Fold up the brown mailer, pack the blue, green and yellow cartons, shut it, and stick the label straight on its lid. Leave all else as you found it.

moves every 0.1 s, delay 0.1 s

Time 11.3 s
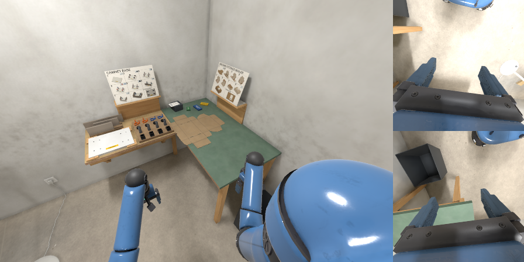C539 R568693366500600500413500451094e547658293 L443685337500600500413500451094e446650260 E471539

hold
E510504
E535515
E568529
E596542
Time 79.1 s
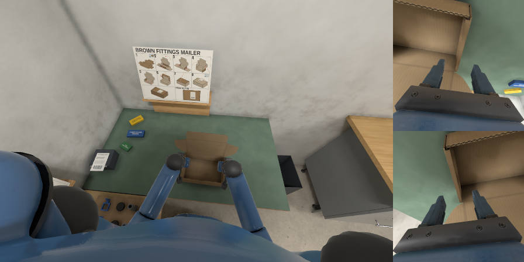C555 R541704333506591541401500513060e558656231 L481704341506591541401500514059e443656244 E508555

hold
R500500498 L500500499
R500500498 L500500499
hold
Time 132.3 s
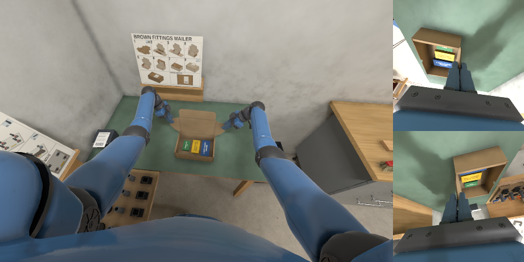C555 R541688389437578506486496401006e566625308 L462687401543590490514504599006e443621328 E508555

R499499499500502500500 L500501498500498500500
R498500497500510500500 L500501496500490500500
R497499493500518500500 L500500492500482501500
R496499490500522499500 L501500489500477501500
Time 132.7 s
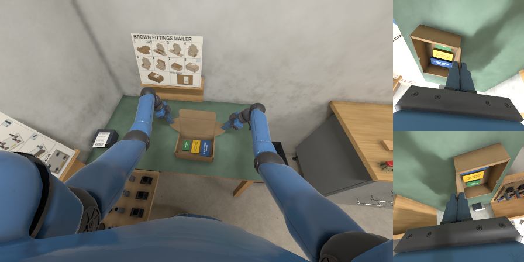C555 R541688388439578515472496404006e564633300 L462687399543590496500504600006e443628321 E508555

R494499489500526499500 L502500487500474501500
R492499489500529500500 L503500487500471501500
R490499489500530500500 L505500487500470501500
R489499491500530499500 L507500488500470501500
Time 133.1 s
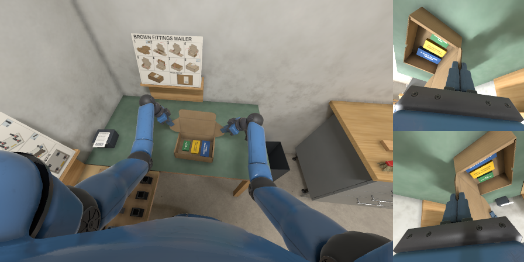C555 R539687383452579538435497424006e559647281 L463687394539591515458503591006e445641306 E508555

R488499492500530499500 L509500489500470501500
R488499493500530500500 L510500490500470501500
R488499495500529500500 L511501491501471500500
R488499497500529499500 L511501492501471501500
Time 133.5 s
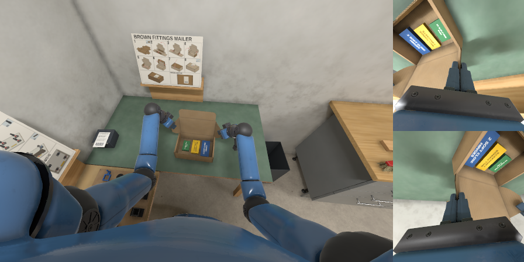C555 R535687380475580555408498461006e554652269 L466687390527591531423501563006e449648293 E508555

R487499498500530499500 L512501493500470501500
R487501498500530499500 L513501495500470501500
R487501500500530499500 L513501497500470501500
R488502498503525499500 L510502495503475500500
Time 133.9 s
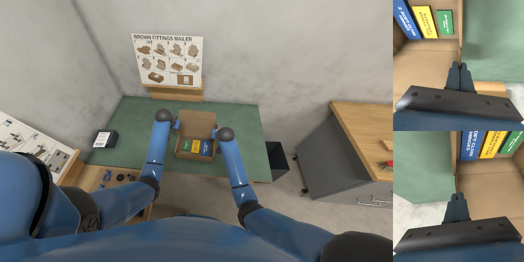C555 R529687380504580560400500507002e548652268 L471687388509591540402500522006e454651288 E508555

R492507492511513499500 L505506489512487498500
R496510485518503498500 L500510484519497497500
R497512480520499497500 L498512481521500496500
R498513482521499496500 L498513482521501497500
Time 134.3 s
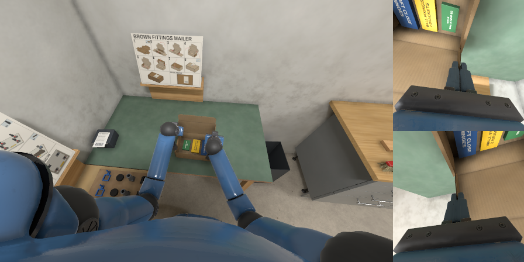C555 R527691374513562577402499518002e549655255 L472690382507579561401500511006e451656268 E508555

R498514485521500496500 L498515485521501497500
R498515487520500497500 L497516487521500497500
R497515490517499497500 L498516489519500497500
R497515491515499497500 L498515490517500498500
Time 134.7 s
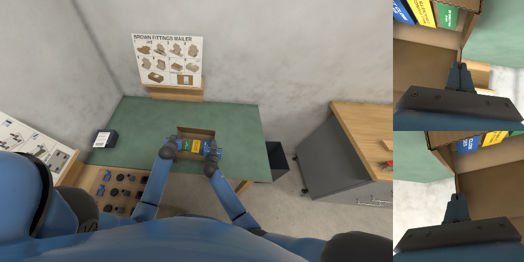C555 R526697368515534593401498517003e553657245 L471697376510555583401501512006e447656250 E508555

R498511494512499497500 L498513492513500498500
R498507497507499498500 L499509495508501499500
R498505499504500499500 L500506497505501499500
R499505499504500499500 L499506497505500499500
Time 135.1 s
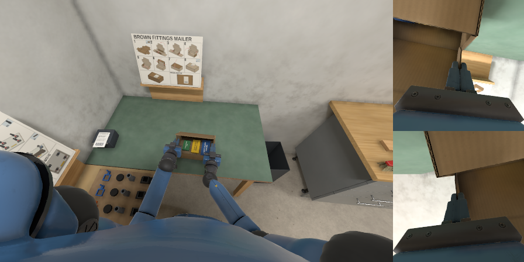C555 R526701366515519597401498516002e553657245 L470700374512542590401501513006e446656245 E508555

R499505499504500499500 L499506497505499500500
R499504499504500499500 L499506497505499500500
R500504499504500499500 L498505498505499499500
R500504499504500499500 L499505497505500499500
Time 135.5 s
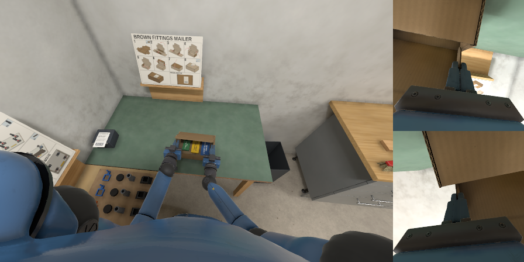C555 R526703365515511598401498515002e551656247 L470702373511534593401501512006e446656244 E508555

R499503499503500499500 L502505497503501499500
hold
hold
hold
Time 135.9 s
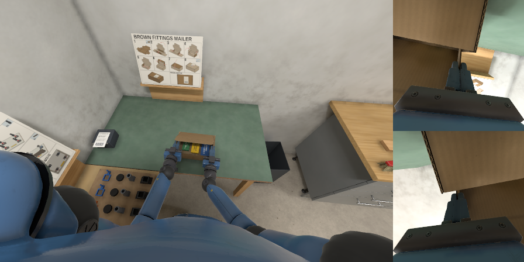C555 R525704364515508599401498515002e551656248 L470703372512531594401501513006e446656244 E508555

hold
L499501499500500501514
hold
L500501499500500500500
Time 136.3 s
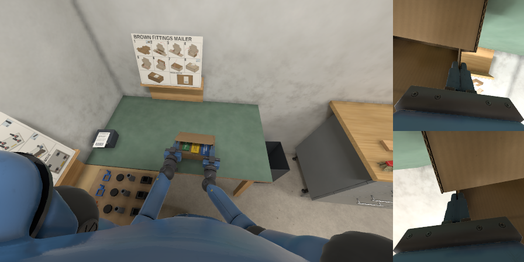C555 R525704364515508599401498515002e551656248 L470703372512531594401501513006e446656244 E508555

hold
hold
hold
L498497492
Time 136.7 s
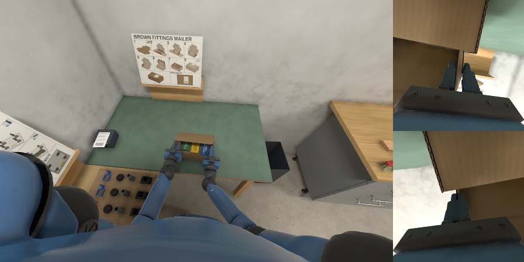C555 R525704364515508599401498515002e551656248 L471704372512531594401501513020e446656244 E508555

L496491475
L495489470500501501509
L497490481499502503500
L500491492498504504500
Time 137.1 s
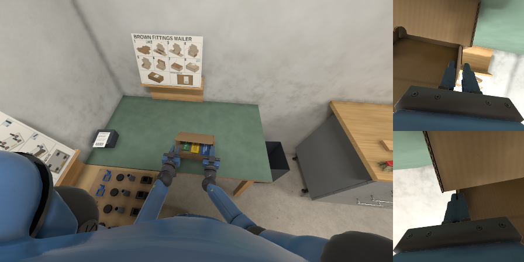C555 R525704365515508599401498515002e551656248 L469700362513532594401499514020e443654234 E508555

L501493496498504505500
L501493496498504505500
L501492494498505504500
L501493493498505504500
